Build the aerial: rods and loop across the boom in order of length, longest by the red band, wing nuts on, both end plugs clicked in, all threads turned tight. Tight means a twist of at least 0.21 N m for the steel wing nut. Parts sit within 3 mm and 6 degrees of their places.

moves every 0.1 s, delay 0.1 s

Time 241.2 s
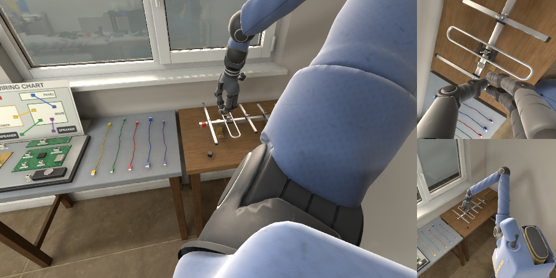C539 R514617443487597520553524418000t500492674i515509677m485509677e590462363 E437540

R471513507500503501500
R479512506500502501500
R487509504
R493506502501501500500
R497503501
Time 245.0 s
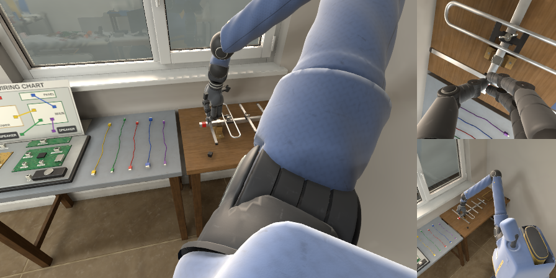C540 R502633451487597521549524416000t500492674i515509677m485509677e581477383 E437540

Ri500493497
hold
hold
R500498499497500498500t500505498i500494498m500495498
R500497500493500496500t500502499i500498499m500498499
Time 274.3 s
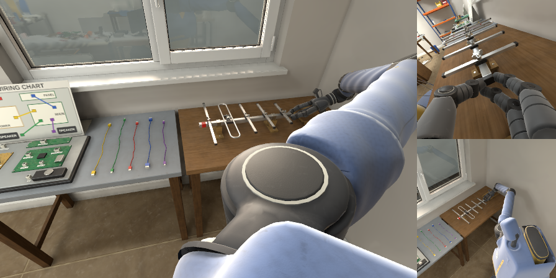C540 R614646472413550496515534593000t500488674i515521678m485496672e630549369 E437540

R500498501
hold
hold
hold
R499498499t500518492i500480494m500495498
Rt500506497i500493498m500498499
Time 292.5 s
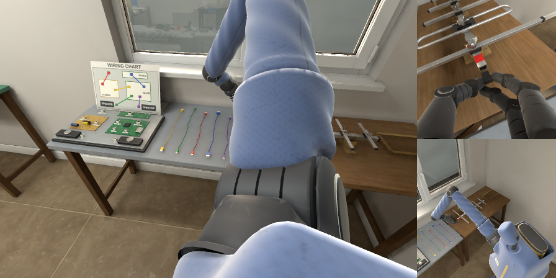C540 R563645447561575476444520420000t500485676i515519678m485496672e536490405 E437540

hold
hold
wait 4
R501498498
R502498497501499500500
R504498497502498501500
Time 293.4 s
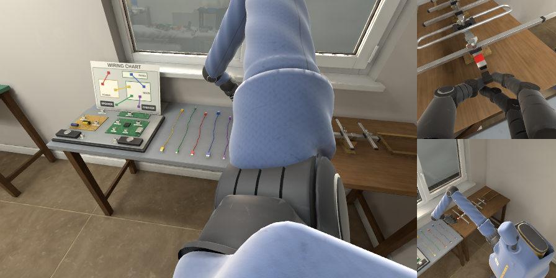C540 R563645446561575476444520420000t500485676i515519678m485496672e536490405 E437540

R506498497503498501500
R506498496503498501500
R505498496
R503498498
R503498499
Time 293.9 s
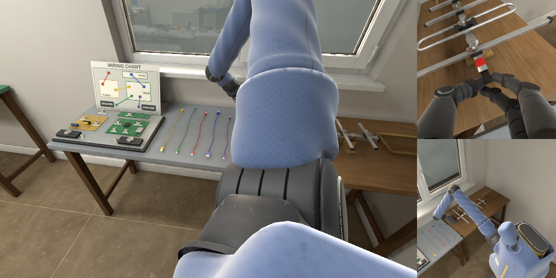C540 R565645446561577480446522419000t500485676i515519678m485496672e540487403 E437540

R504499498
R504499498
R504498498
R505498498t500520491i500468483
R504499497
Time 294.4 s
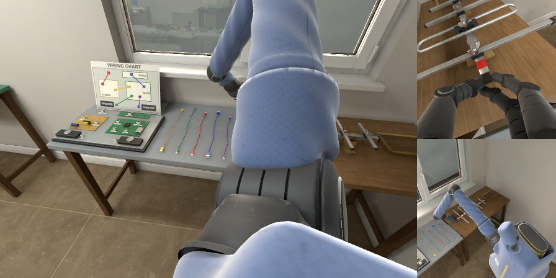C540 R567645445561577480446522419000t500485676i515519678m485496672e541487403 E437540

R503498498
R501498498
hold
hold
R502498498
R504498498500499501500
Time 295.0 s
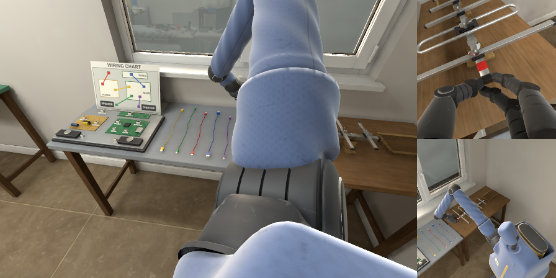C540 R568645445561577480446522419000t500485676i515518677m485495672e541487402 E437540

R505499497
R506498497
R508498497
R509499497
R510499497
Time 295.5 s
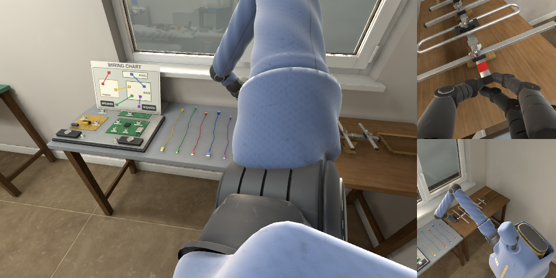C540 R569645445560577481447521418000t500486676i515519677m485496672e543486402 E437540

R511498496t500525487i500475491
R511498496
R512499495
hold
R510499495
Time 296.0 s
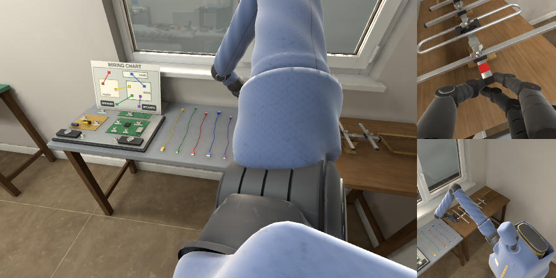C540 R571645445560578481447521418000t500488675i515521678m485497672e544485401 E437540

R506499495
R502499496
R501499496
R500499496
R500499496
hold
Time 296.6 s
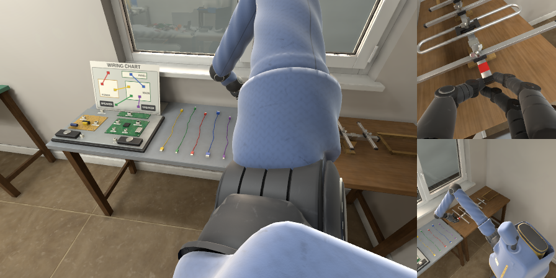C540 R569645445560577481447521418000t500487675i515521678m485497672e543486402 E437540

hold
R500499497
R499499497
hold
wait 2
Rt500518491i500480493m500494497
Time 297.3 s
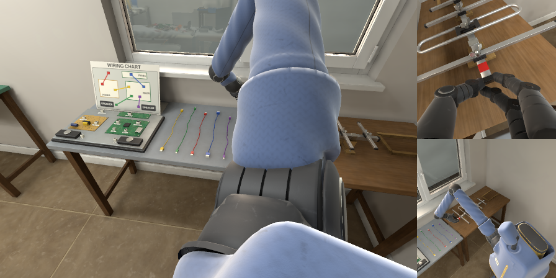C540 R569645445561577481447522418000t500487675i515520679m485496672e542486402 E437540

Rt500506497i500493498m500498499
Rt500499500i500501500m500501500
Rt500499500i500502500m500503500
Rt500498500i500504500m500504500
Rt500497500i500504500m500505501
Rt500489500i500510500m500522504
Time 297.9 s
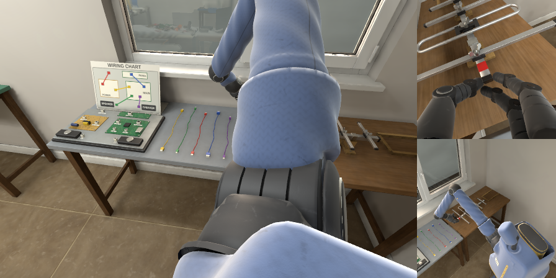C540 R568645445561577481447522418005t500483676i515522679m485498672e542487402 E437540

Rt500487500i500506499m500523505
R501498499t500492500i500501499m500520504
Rt500498500m500511502
Rm500506501
hold
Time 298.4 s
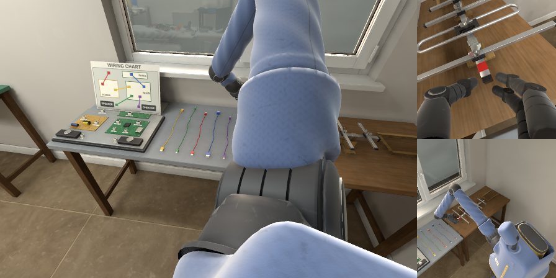C540 R569645445561577481447522418032t500471676i515528678m485524677e542486402 E437540

Ri500499500
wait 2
R499497499
R497495499t500495500i500505500m500506500
R493490498t500492500i500509500m500510500e494498500
R490484497501500501500e496491496
R488476495503500503500e502483490
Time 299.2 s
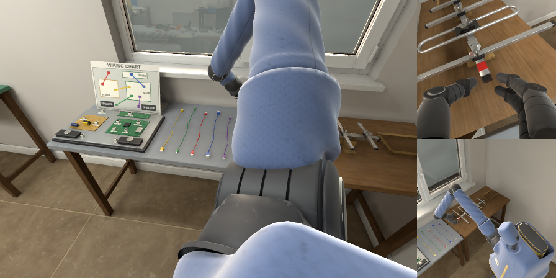C540 R567643445561577481447522418041t500467676i515531678m485531678e541485401 E437540

R486469493504499504500
R486464490505499505500
R486461489506499506500
R489461488506499506500
R491464488506499506500
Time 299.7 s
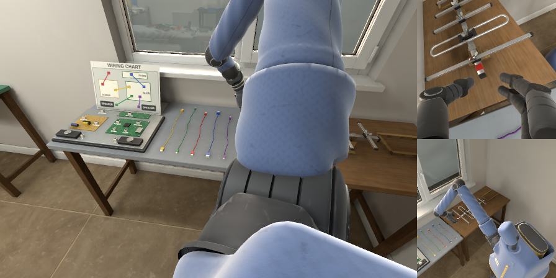C540 R559628442555583489446524419050t500464676i515536678m485536678e547469390 E437540

R493470490504499505500
R494476493503499503500e518489484
R495483495502500502500e521499492
R497489496502500502500e520503496
R499493497e511503499
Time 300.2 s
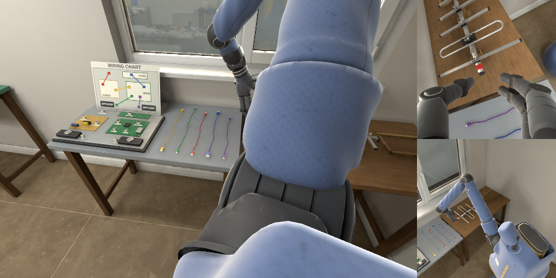C539 R555613438548588497446527420050t500464676i515536678m485536678e558458377 E437540

R500495497
hold
hold
hold
hold
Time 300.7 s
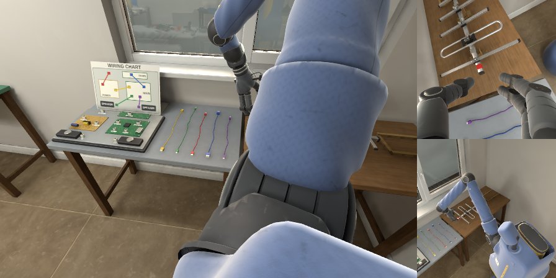C539 R555612437547588498446527420050t500464676i515536678m485536678e561457375 E437540

hold
hold
hold
hold
hold
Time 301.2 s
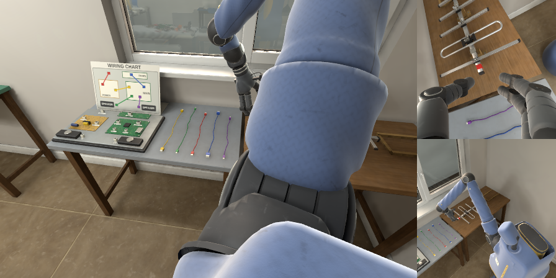C540 R555612437547588497446527420050t500464676i515536678m485536678e561457375 E437540

hold
hold
hold
hold
hold
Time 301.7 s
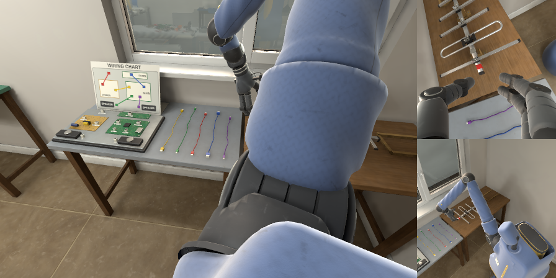C540 R555612437547588497446527420050t500464676i515536678m485536678e561457375 E437540

done
